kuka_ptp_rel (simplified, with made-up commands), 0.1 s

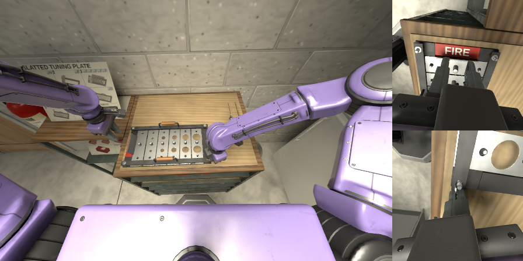R joints 119 25 49 130 -69 -62 -2, 331 -80 49, 0 0 -100, 93 37 0, 1. L joints 159 13 -14 122 -1 -41 90, 409 354 130, -1 0 -100, 100 -4 -1, 28. Torso joints 787. Base. Head 0 58. Camera 119 0 629, 53 0 -85, 0 -100 0

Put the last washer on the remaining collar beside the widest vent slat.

R: PTP_REL {A1 0.42, A2 0.16, A3 0.20, A4 0.11, A5 0.63, A6 -0.24, A7 -0.23}
R: GRIP(0.4)
